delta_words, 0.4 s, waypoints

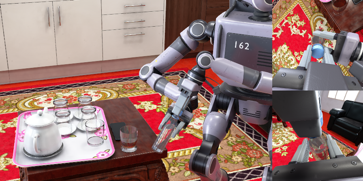R 125 745 1327, -49 15 -86, -83 -37 41, 47. L 160 675 1342, -43 89 -16, 40 35 85, 32. Camera 908, 0 41 91, 100 -1 0

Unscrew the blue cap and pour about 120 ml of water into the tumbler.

R up 1 tipaway 0 close 5 L right 3 up 5 away 2 tipaway 0 close 10
